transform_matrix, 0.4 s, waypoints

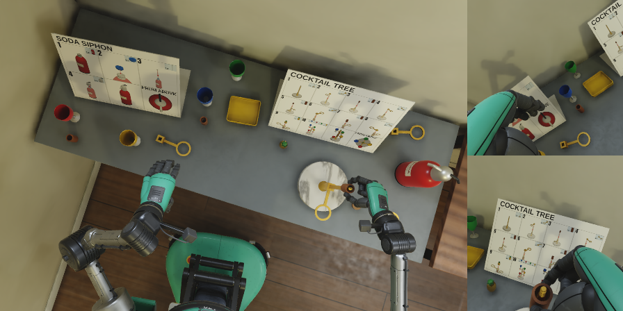R 581 -349 325, 7 45 -89, 99 -12 2, 12, tips 16 28 124, 15 65 125, 7 45 63, -10 43 56, -22 42 51. L 497 157 441, 0 0 -100, -100 0 0, 96, tips 15 12 123, 21 -106 124, 4 -106 125, -13 -107 122, -28 -104 102. Base. Camera 553 6 1414, 6 0 -100, 18 -98 1
right matrix: 0.096 0.993 0.072 0.581 0.885 -0.118 0.450 -0.349 0.455 0.021 -0.890 0.325; gripper: 0.012; thumb: 0.016 0.028 0.124; index: 0.015 0.065 0.125; middle: 0.007 0.045 0.063; ring: -0.010 0.043 0.056; little: -0.022 0.042 0.051
left matrix: -0.001 -1.000 0.000 0.497 -1.000 0.001 -0.001 0.157 0.001 0.000 -1.000 0.441; gripper: 0.096; thumb: 0.015 0.012 0.123; index: 0.021 -0.106 0.124; middle: 0.004 -0.106 0.125; ring: -0.013 -0.107 0.122; little: -0.028 -0.104 0.102
base: 0.000 0.000 0.000

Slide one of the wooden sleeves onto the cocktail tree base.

right matrix: 0.096 0.993 0.073 0.580 0.885 -0.119 0.451 -0.349 0.456 0.021 -0.890 0.232; gripper: 0.000; thumb: 0.017 0.038 0.122; index: 0.016 0.056 0.123; little: -0.021 0.041 0.051
